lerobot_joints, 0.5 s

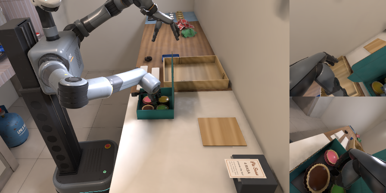R joints 73 79 -82 117 114 -37 -52, 529 -142 34, 18 5 -98, 4 100 6, 26, tips 17 25 123, 25 67 125, 6 68 124, -13 40 66. L joints 107 43 -68 73 -101 87 -127, 606 -24 336, 0 0 -100, -100 0 0, 96, tips 17 13 122, 29 -106 123, 6 -107 125, -18 -107 121. Torso joints 557. Base. Camera 478 -1053 712, 0 82 -57, 100 -5 -8
{"right_j1.pos": 72.8, "right_j2.pos": 78.9, "right_j3.pos": -81.7, "right_j4.pos": 117.0, "right_j5.pos": 114.2, "right_j6.pos": -36.7, "right_j7.pos": -52.2, "right_grip.pos": 27, "right_thumb_x.pos": 16.7, "right_thumb_y.pos": 25.4, "right_thumb_z.pos": 123.4, "right_index_x.pos": 25.3, "right_index_y.pos": 67.1, "right_index_z.pos": 124.7, "right_middle_x.pos": 5.6, "right_middle_y.pos": 68.0, "right_middle_z.pos": 124.4, "right_ring_x.pos": -13.1, "right_ring_y.pos": 39.9, "right_ring_z.pos": 65.9, "left_j1.pos": 107.5, "left_j2.pos": 43.3, "left_j3.pos": -68.1, "left_j4.pos": 73.5, "left_j5.pos": -101.3, "left_j6.pos": 86.6, "left_j7.pos": -126.8, "left_grip.pos": 100, "left_thumb_x.pos": 16.8, "left_thumb_y.pos": 12.6, "left_thumb_z.pos": 122.0, "left_index_x.pos": 29.1, "left_index_y.pos": -106.0, "left_index_z.pos": 123.5, "left_middle_x.pos": 5.6, "left_middle_y.pos": -106.9, "left_middle_z.pos": 124.6, "left_ring_x.pos": -18.0, "left_ring_y.pos": -107.0, "left_ring_z.pos": 121.0, "t1.pos": 557.0, "forward.pos": 0.0, "left.pos": 0.0, "turn_left.pos": 0.0}

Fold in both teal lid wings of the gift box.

{"right_j1.pos": 79.3, "right_j2.pos": 82.5, "right_j3.pos": -79.9, "right_j4.pos": 118.7, "right_j5.pos": 119.6, "right_j6.pos": -42.0, "right_j7.pos": -50.6, "right_grip.pos": 28, "right_thumb_x.pos": 16.8, "right_thumb_y.pos": 24.8, "right_thumb_z.pos": 123.4, "right_index_x.pos": 25.3, "right_index_y.pos": 68.9, "right_index_z.pos": 124.7, "right_middle_x.pos": 5.6, "right_middle_y.pos": 67.8, "right_middle_z.pos": 124.4, "right_ring_x.pos": -13.2, "right_ring_y.pos": 39.9, "right_ring_z.pos": 66.7, "left_j1.pos": 107.5, "left_j2.pos": 43.2, "left_j3.pos": -68.1, "left_j4.pos": 73.3, "left_j5.pos": -101.3, "left_j6.pos": 86.7, "left_j7.pos": -126.9, "left_grip.pos": 100, "left_thumb_x.pos": 16.8, "left_thumb_y.pos": 12.6, "left_thumb_z.pos": 122.0, "left_index_x.pos": 29.1, "left_index_y.pos": -106.0, "left_index_z.pos": 123.5, "left_middle_x.pos": 5.6, "left_middle_y.pos": -106.9, "left_middle_z.pos": 124.6, "left_ring_x.pos": -18.0, "left_ring_y.pos": -107.0, "left_ring_z.pos": 121.0, "t1.pos": 556.5, "forward.pos": 0.0, "left.pos": 0.0, "turn_left.pos": 0.0}
